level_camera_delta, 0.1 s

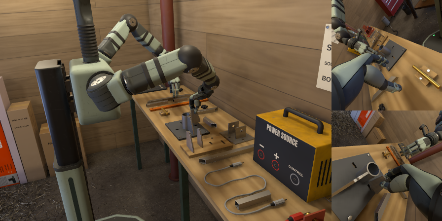R 113 485 1181, -2 100 5, -50 -6 86, 1, tips 14 37 104, 18 52 105, 4 49 103, -8 34 56. L 14 446 1366, 0 100 0, -27 0 96, 66, tips 13 0 105, 20 -79 105, 5 -79 106, -8 -34 55. Base. Camera 572, -2 37 93, 100 6 0

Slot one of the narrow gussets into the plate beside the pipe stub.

R499501500500499501499t500514494i500494498m500494497r500500500 L500500500500500500501t500501500i500500500m500500500r500500499 B500500500
